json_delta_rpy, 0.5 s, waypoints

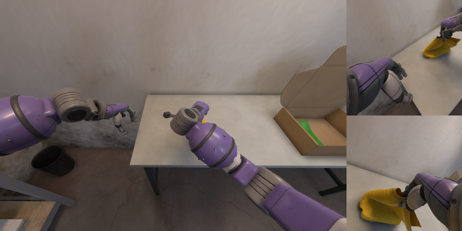R 546 -121 954, 34 -23 -91, 75 -53 41, 0, tips 15 36 125, 23 48 125, 6 48 125, -10 43 56. L 465 184 983, -5 -20 -98, -96 26 0, 50, tips 15 -14 124, 24 -79 125, 6 -79 125, -10 -40 66. Base. Head 0 46. Camera 133 0 1385, 70 0 -72, 0 -100 0

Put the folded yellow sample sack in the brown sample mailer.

{"right": {"position": {"x": -88.6, "y": -0.6, "z": -79.8}, "rotation": {"roll": -4.5, "pitch": -5.8, "yaw": 28.4}, "thumb": {"thumb_x": 1.9, "thumb_y": 20.0, "thumb_z": -7.4}, "index": {"index_x": -1.8, "index_y": -8.8, "index_z": -3.6}, "middle": {"middle_x": -1.0, "middle_y": -8.6, "middle_z": -4.7}, "ring": {"ring_x": 0.0, "ring_y": -0.1, "ring_z": 0.2}}, "left": {"position": {"x": 0.2, "y": -0.1, "z": -0.3}, "index": {"index_x": -0.1, "index_y": 0.2, "index_z": 0.0}, "middle": {"middle_x": 0.0, "middle_y": 0.7, "middle_z": 0.5}, "ring": {"ring_x": 0.0, "ring_y": 0.0, "ring_z": 0.1}}, "base": {"forward": 0.3, "left": 0.1, "turn_left": 0.0}}
